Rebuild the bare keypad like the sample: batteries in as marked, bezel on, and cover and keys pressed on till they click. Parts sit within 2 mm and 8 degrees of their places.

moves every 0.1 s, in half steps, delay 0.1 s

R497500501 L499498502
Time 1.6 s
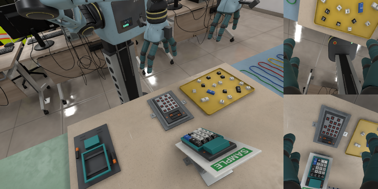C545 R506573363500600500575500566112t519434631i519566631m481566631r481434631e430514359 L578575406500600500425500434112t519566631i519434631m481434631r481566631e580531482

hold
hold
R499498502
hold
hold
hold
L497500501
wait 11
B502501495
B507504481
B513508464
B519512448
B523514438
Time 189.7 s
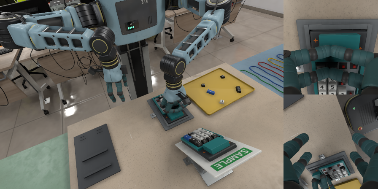C545 R464602356500600500504500600070t519457631i519543631m481543631r481457631e389535369 L521629346506599486407500463000t519505607i519495607m481493605r481503603e568554407

L497492501t500489490i500517483
Lm500517485r500486489
Li500517483m500518484r500486488
hold
Lt500491493i500514487m500515487r500490491
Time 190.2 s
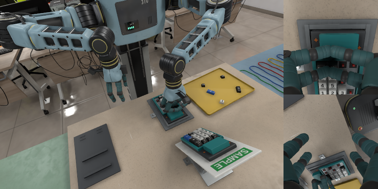C545 R464602356500600500504500600070t519457631i519543631m481543631r481457631e389535369 L520628346507599485407500463000t519504607i519495607m481494607r481503605e568553407

Lt500494495i500510491m500510491r500494494
L499496502t500497496i500507492m500508492r500496495
L499492502t500504499i500499497m500500497r500504500
L501484503500502500500t500512501i500489501m500490501r500513503
L509478504500504500500t500514503i500485503m500487503r500515505
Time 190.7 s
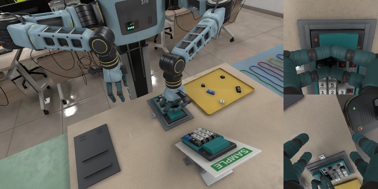C545 R464602356500600500504500600070t519457631i519543631m481543631r481457631e389535369 L520627346506599484407500463000t519509606i519493606m481492606r481508605e568552407

L528478505500514500500t500510503i500488503m500489503r500512504
L558484507500526500500r500506502
L588490508500542500500i500498500m500498500
L613496510500554500500t500499500r500499500
L626498514500560500500i500501500m500501500r500499500
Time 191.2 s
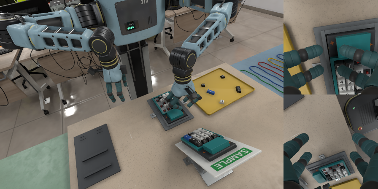C545 R464602356500600500504500600070t519457631i519543631m481543631r481457631e389535369 L533624347503599483401500484021t519519609i519481609m481481609r481518609e579550413

L634500517500564500500
L636500518500566500500t500499500
L636502518498566499500m500501500
L623510517500560500500t500499500i500501500m500501500r500499500
L604524515500550500500t500499500
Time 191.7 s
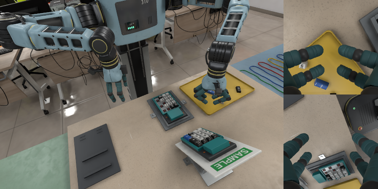C545 R464602356500600500504500600070t519457631i519543631m481543631r481457631e389535369 L561625350495598483405500531019t519517609i519482609m481483609r481517609e593551428

L575536512500536500500
L544544508500522500500
L520540504
L506528502
L501516503
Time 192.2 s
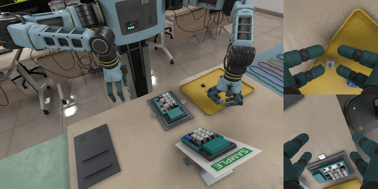C545 R464602356500600500504500600070t519457631i519543631m481543631r481457631e389535369 L571633351491598485412499547017t519517609i519483608m481483609r481517609e595556431

hold
hold
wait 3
L497498501
hold
L497498501
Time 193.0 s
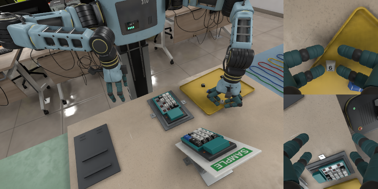C545 R464602356500600500504500600070t519457631i519543631m481543631r481457631e389535369 L571634351492598485411500546017t519517609i519483608m481483609r481517609e595556431

hold
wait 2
Lt500495500i500504500m500505500r500495500
hold
Lt500495500i500504500m500505500
Lt500495500i500504501m500505500r500495500
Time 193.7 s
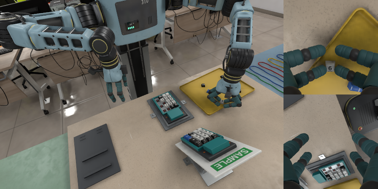C545 R464602356500600500504500600070t519457631i519543631m481543631r481457631e389535369 L571634351492598485411500546010t519513609i519486608m481487609r481513609e595556430

Lt500495500i500504500m500505500r500495500
Lt500495500i500505500m500503500r500498500
Lt500495500i500505500m500499500r500501500
Li500505500m500499499
L499498502i500505500
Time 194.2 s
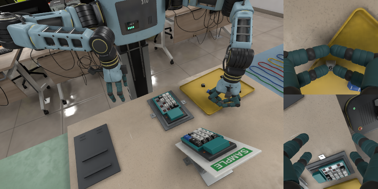C545 R464602356500600500504500600070t519457631i519543631m481543631r481457631e389535369 L571634351492598485411500546000t519505610i519492609m481489609r481511609e595556430

L499494502t500499498i500502498m500504498r500497498
L499482502t500499498
L497466503t500498498r500496499
L488454504498496499500
L477450503500490500500e500472496
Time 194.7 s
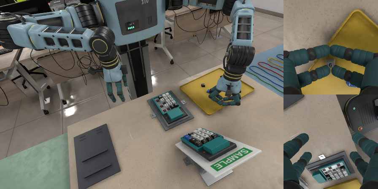C545 R464602356500600500504500600070t519457631i519543631m481543631r481457631e389535369 L570629351492598484411500546000t519505609i519492609m481492608r481508608e596554431

L462458502500484500500i500502499m500501500
L445474501500478500500
L434488503500472500500
L427496504500470500500
L422498504500468500500
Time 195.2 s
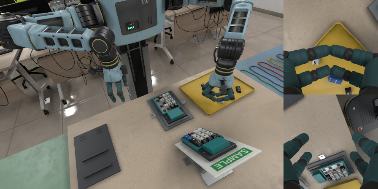C545 R464602356500600500504500600070t519457631i519543631m481543631r481457631e389535369 L561624351494598483406500533000t519505609i519492609m481493608r481508608e595550429

L422498504500468500500
L420498504500466500500
L422500504500468500500t500499499
L422500504500468500500
L422500504500468500500
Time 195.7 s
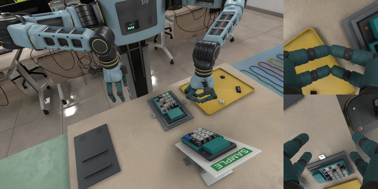C545 R464602356500600500504500600070t519457631i519543631m481543631r481457631e389535369 L543624352500598483400501507000t519505609i519492609m481493608r481508608e587550421

L422498504499468502500
L422498504499468502500
L422498506499466502500
L423500507500466500500i500501499
L425500508500468500500
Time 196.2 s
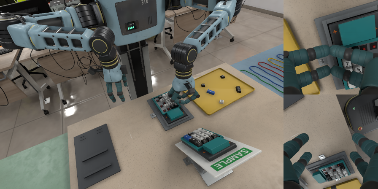C545 R464602356500600500504500600070t519457631i519543631m481543631r481457631e389535369 L526624352503598483402500482000t519505609i519492609m481493608r481508608e578550413

L428500507500470500500
L435502505500474500500
L448504506500478500500
L464504504500484500500
L479502504499490502500
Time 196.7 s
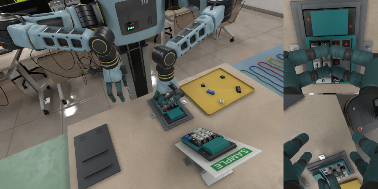C545 R464602356500600500504500600070t519457631i519543631m481543631r481457631e389535369 L513625353507599484407501464000t519505609i519492609m481493608r481508608e568551407

L490500502
Le496496498
hold
hold
hold
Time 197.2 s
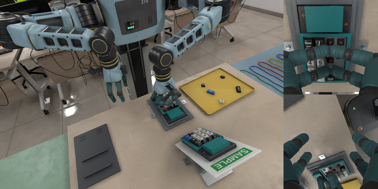C545 R464602356500600500504500600070t519457631i519543631m481543631r481457631e389535369 L511625353507599484408500462000t519505609i519492609m481493608r481508608e567551406

hold
hold
hold
L503498503
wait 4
L501496503t500501500i500500499
Lt500504500i500498500m500498501r500502501
L501494503t500506500i500496500m500497501r500503501
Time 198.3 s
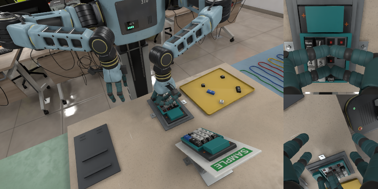C545 R464602356500600500504500600070t519457631i519543631m481543631r481457631e389535369 L512624353507599484408500462000t519506609i519492608m481493608r481508608e567551407

L504494502i500497501m500497501
L508496497
L521500487m500498500
L529502477498500499500r500501500
L538504472m500499500
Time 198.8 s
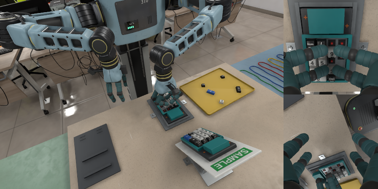C545 R464602356500600500504500600070t519457631i519543631m481543631r481457631e389535369 L513624351507599484407500462006t519511609i519489609m481489609r481510609e568551407

L538502472
L530502480
L518500488
L509500495
hold
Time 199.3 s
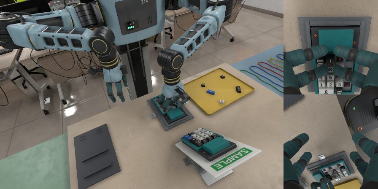C545 R464602356500600500504500600070t519457631i519543631m481543631r481457631e389535369 L520625346507598484408500462006t519511609i519489609m481489609r481511609e569551407

hold
hold
L501502503t500495500i500505500m500505500r500495500
L502506501
L500514500i500505500r500495500
L500520500t500499500i500501500m500501500r500499500
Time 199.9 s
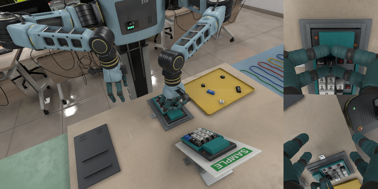C545 R464602356500600500504500600070t519457631i519543631m481543631r481457631e389535369 L520626346507598484408500462000t519507609i519493609m481493609r481507609e568552407

L502526501t500496498i500506496m500506496r500494496
L501526503t500492493i500513489m500513489r500487489
L503528503t500488488i500519481m500518483r500482483
L503530503t500491492i500515486m500514489r500486489
Lt500495496i500510492m500509495r500491495
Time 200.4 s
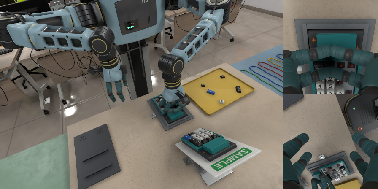C545 R464602357500600500504500600070t519457631i519543631m481543631r481457631e389535369 L520629346507598484408500462000t519505607i519495607m481495604r481504604e568554407

L503524503t500498499i500505496m500504500r500496500
Lt500502500i500500499m500499503r500501503
L501520503t500502501i500498500m500497505r500503505
L501512503i500498500m500496506r500504506
L501504503t500498499i500502498m500500504r500500504
L503498503t500493494i500511491m500508498r500492498
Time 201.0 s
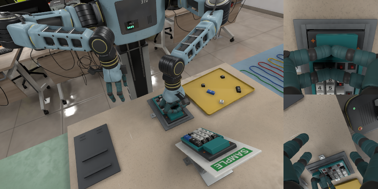C545 R464602357500600500504500600070t519457631i519543631m481543631r481457631e390535369 L520630346506599485408500462000t519507608i519493608m481494602r481506602e567554407

L503494503t500488490i500518483m500514491r500485491
L503494503t500489490i500517483m500515489r500484489
Lt500489491i500516484m500516487
Lr500484487
Lr500484486
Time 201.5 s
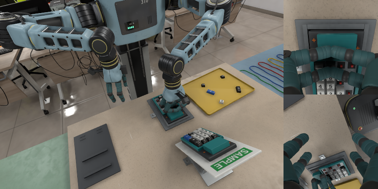C545 R464602356500600500504500600070t519457631i519543631m481543631r481457631e389535369 L520629346507598484408500462000t519505606i519496606m481495605r481505605e568554407

hold
Lt500492494i500513488m500513489r500487489
Lt500495496i500509492m500509493r500491493
Lt500498499i500504496m500504497r500496497
L501498503t500500499i500502497m500502498r500498498
L501494503t500504501i500497500m500497500r500503500
L501488503t500510502i500490502m500490502r500510502
L507480503500504500500t500513503i500486503m500486503r500515503
L520474504500510500500t500510502r500512503
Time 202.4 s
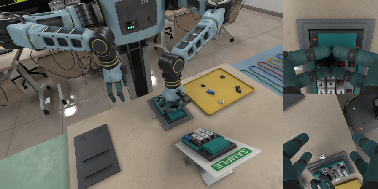C545 R464602356500600500504500600070t519457631i519543631m481543631r481457631e389535369 L520627346507598484407500462011t519515608i519487608m481487608r481513608e569553407

L548480505500522500500i500493501m500494501r500507501
L575488508500536500500t500501500i500498500r500502500
L604496511500550500500t500499500r500499500
L622498514500560500500i500501500m500501500
L633498514500566500500t500498500
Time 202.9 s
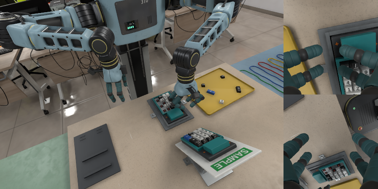C545 R464602356500600500504500600070t519457631i519543631m481543631r481457631e389535369 L536625347502598482401500489021t519519609i519481609m481481609r481519609e581551415

L636498516500566500500i500501500r500499500
L634502517500566500500i500501500m500501500r500499500
L629506517500564500500
L610518516500556500500t500499500i500501500m500501500r500499500
L588530513500544500500i500501500
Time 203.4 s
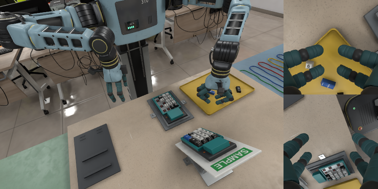C545 R464602356500600500504500600070t519457631i519543631m481543631r481457631e389535369 L564626350493598483407500536019t519517609i519482609m481482609r481517609e594552429

L554542510501528498500
L530544506501516498500
L511534505
L503520503
L499508502
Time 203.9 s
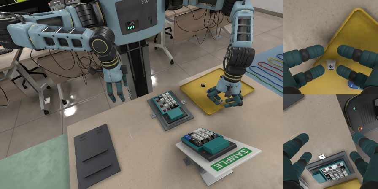C545 R464602356500600500504500600070t519457631i519543631m481543631r481457631e389535369 L571633351491598485412500548017t519516609i519483609m481483609r481517609e595556431

hold
L499500502
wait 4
L497498501
hold
hold
hold
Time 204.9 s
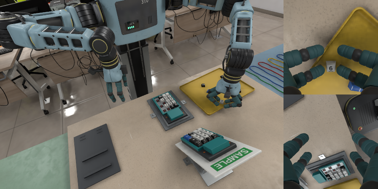C545 R464602356500600500504500600070t519457631i519543631m481543631r481457631e389535369 L571634351492598485412500548017t519516609i519483609m481483609r481517609e595556430

Lt500495500i500505500m500505500r500495500
hold
Lt500495500i500505500r500495500
Lt500495500i500505500m500505500r500495500
Lt500495500i500505500m500505500r500495500
Lt500495500i500505500r500495500
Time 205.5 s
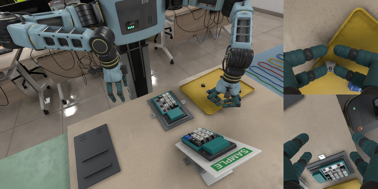C545 R464602356500600500504500600070t519457631i519543631m481543631r481457631e389535369 L571634351492598485412500548004t519510609i519489609m481488609r481511609e595556430

Lt500495500i500505500m500499500r500501500
Lt500500499i500501500m500501499r500499499
Lt500498498i500503497m500505497r500496497
L499496502t500500499i500501498m500503499r500497499
L499488502t500498499i500503498m500504498r500495498
L499476502t500500499i500501500m500502499r500497499
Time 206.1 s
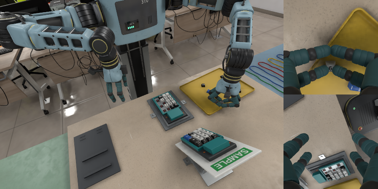C545 R464602356500600500504500600070t519457631i519543631m481543631r481457631e389535369 L571633351492598485412500548000t519506609i519493608m481490609r481510609e595556430

L499466502i500501499
L501468503
L501476503
Lt500499500
hold
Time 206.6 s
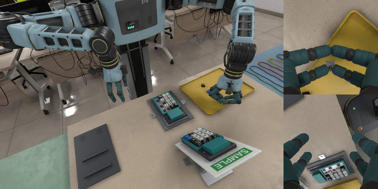C545 R464602356500600500504500600070t519457631i519543631m481543631r481457631e389535369 L571628351492598484412500548000t519507608i519493608m481489609r481510609e596554431

hold
hold
L497494503500498500500
L492490503
L484482502500492500500
L471478501500488500500
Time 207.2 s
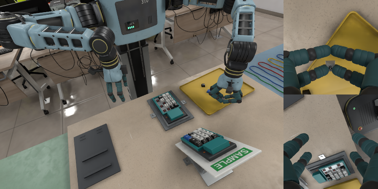C545 R464602356500600500504500600070t519457631i519543631m481543631r481457631e389535369 L570627351492598485412500547000t519507608i519493608m481489609r481510609e596553431

L455480503500480500500e490484483
L440486503500476500500
L431494504500470500500
L423498502500468500500
L423498502500466500500
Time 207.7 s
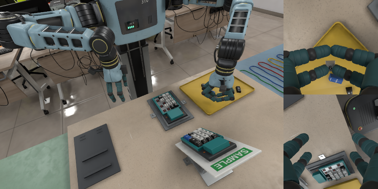C545 R464602356500600500504500600070t519457631i519543631m481543631r481457631e389535369 L561624351494598484406500534000t519507608i519493608m481489609r481510609e594550428

L421498502500466500500
L422498504500466500500
L422498504500468500500
L422498506499468502500
L422500504499466502500
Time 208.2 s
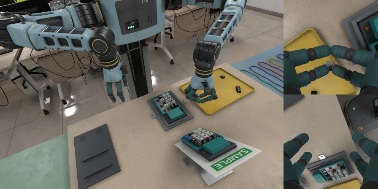C545 R464602356500600500504500600070t519457631i519543631m481543631r481457631e389535369 L543624351499599483400501507000t519507608i519493608m481489609r481510609e586550420

L422500506500466500500
L422500506500466500500
L422498506500468500500
L424498505500468500500
L426500506499468502500
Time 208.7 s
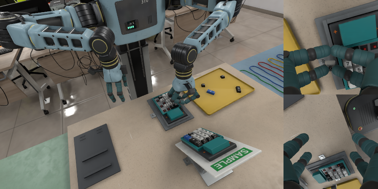C545 R464602356500600500504500600070t519457631i519543631m481543631r481457631e389535369 L526624352503599483402501482000t519507608i519493608m481489609r481510609e577551412

L430502507497470501500
L441502506497474501500
L454504507500480500500
L470502505500486500500
L483502504
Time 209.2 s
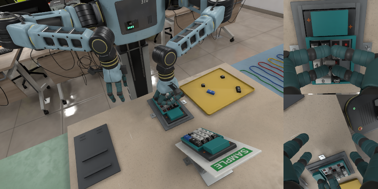C545 R464602356500600500504500600070t519457631i519543631m481543631r481457631e389535369 L513625353507599484407500463000t519507608i519493608m481489609r481510609e568552407

hold
hold
hold
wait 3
L503498503
hold
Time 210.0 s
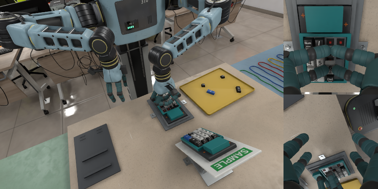C545 R464602356500600500504500600070t519457631i519543631m481543631r481457631e389535369 L511625353507598484408500461000t519507608i519493608m481489609r481510609e567552407

hold
hold
L499502502
L499506502
L499514502
L502520501
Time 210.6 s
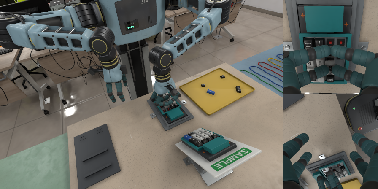C545 R464602356500600500504500600070t519457631i519543631m481543631r481457631e389535369 L511626353507598484408500461000t519507608i519493608m481489609r481510609e567553407

L502526501
L501528503
L501526503
L503530503500502500500m500503499r500498499
L501528503
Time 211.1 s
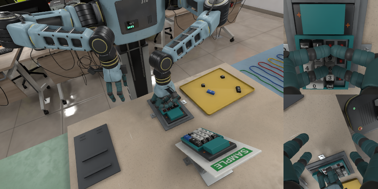C545 R464602357500600500504500600070t519457631i519543631m481543631r481457631e389535369 L511629353507599484408500461000t519507608i519493608m481489607r481510608e566554406

hold
hold
Lm500503503
L503514503
L502506505
L503500503
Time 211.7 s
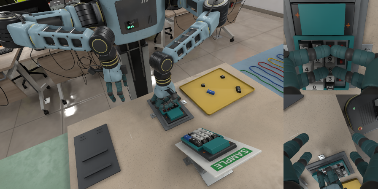C545 R464602357500600500504500600070t519457631i519543631m481543631r481457631e390535369 L511629353506599486408500462000t519507608i519493608m481489605r481510606e566555406

L501496503
hold
hold
hold
hold
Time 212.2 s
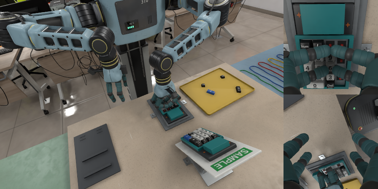C545 R464602356500600500504500600070t519457631i519543631m481543631r481457631e389535369 L511629353507599485407500462000t519507608i519493608m481490608r481510609e566554406

L501498503t500500499i500500499m500502500r500498499
L503492503t500504500i500496500m500499500r500502499
L505484504498498499500t500508501i500492501m500495501r500505500e503484499
L511476509498494499500t500509501i500491501m500494501r500507500
L533478520500484500500
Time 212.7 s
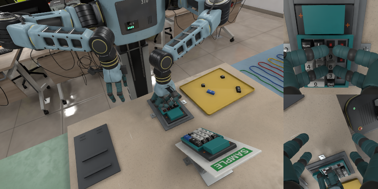C545 R464602356500600500504500600070t519457631i519543631m481543631r481457631e389535369 L512627353507598484408500462007t519512609i519488608m481487609r481512608e567553407

L556484532500472500500
L587492547500456500500
L610498559500444500500
L624500567502436501500
L630500572502434501500
